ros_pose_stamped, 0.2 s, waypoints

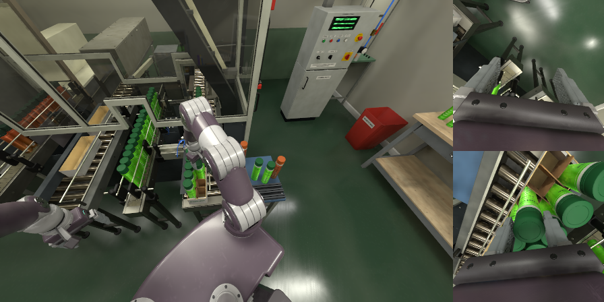R 458 -282 293, -1 1 -100, -9 100 1, 51. L 412 214 441, 0 0 -100, 0 100 0, 94. Base. Head -45 52. Camera -3 -54 1042, 43 -44 -79, -71 -71 0
right_pose: {position: {x: 0.4578, y: -0.2820, z: 0.2933}, orientation: {x: 0.047, y: -0.999, z: -0.005, w: 0.005}}
right_gripper: {position: 0.0511}
left_pose: {position: {x: 0.4121, y: 0.2136, z: 0.4411}, orientation: {x: 0.000, y: -1.000, z: 0.000, w: 0.001}}
left_gripper: {position: 0.0940}
base: {forward: 0.0000, left: 0.0000, turn_left: 0.000}
head: {pan: -0.785, tilt: 0.907}

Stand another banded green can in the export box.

right_pose: {position: {x: 0.4570, y: -0.2822, z: 0.2790}, orientation: {x: 0.047, y: -0.999, z: -0.005, w: 0.004}}
right_gripper: {position: 0.0410}
left_pose: {position: {x: 0.4117, y: 0.2134, z: 0.4412}, orientation: {x: 0.000, y: -1.000, z: 0.000, w: 0.001}}
base: {forward: 0.0001, left: 0.0000, turn_left: 0.000}
